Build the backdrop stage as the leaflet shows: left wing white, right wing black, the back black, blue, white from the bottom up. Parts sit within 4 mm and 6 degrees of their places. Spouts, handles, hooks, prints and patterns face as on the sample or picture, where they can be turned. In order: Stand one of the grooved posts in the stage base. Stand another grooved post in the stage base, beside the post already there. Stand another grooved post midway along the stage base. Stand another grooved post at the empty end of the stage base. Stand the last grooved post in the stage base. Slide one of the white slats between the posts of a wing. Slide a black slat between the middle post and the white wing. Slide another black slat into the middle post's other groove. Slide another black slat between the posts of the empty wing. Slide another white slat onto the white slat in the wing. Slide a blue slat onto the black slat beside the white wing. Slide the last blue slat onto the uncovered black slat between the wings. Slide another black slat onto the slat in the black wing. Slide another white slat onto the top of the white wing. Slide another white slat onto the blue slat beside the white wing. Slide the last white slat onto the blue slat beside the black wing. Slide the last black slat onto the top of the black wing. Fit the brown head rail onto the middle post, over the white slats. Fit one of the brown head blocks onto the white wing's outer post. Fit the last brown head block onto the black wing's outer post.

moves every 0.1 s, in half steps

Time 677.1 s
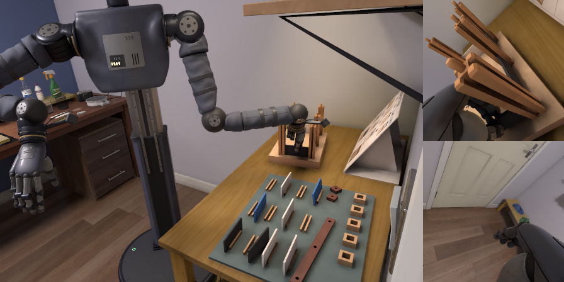C525 R384601411500600500512500401096t515488623i521606624m504606625r487607622l472604602e306543466 L581646534488599504462499408003t515462625i524444626m506444626r490459559l479459554e495595506

L500494500t500502500i500498500m500498500
L500492500t500503500i500496500m500496500
L500478500t500504500i500495500m500495500
L500460500t500511500i500490500m500490500r500500502l500501502
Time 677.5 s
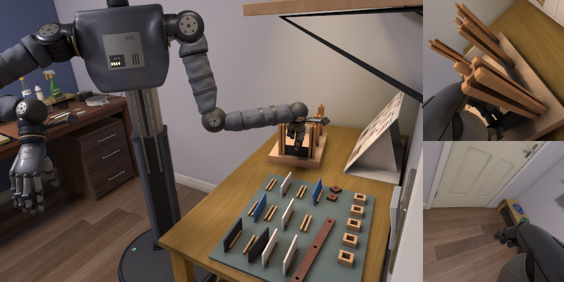C525 R384601411500600500512500401096t515488623i521606624m504606625r487607622l472604602e306543466 L581643533488599504462499408010t514465625i524441626m506440626r490459559l479459554e495595506

L500432500t501509499m500493499r500500503l500502503
L500410500i500495499r500500504
L500398500l501501503e517494494
L500394500r500500502
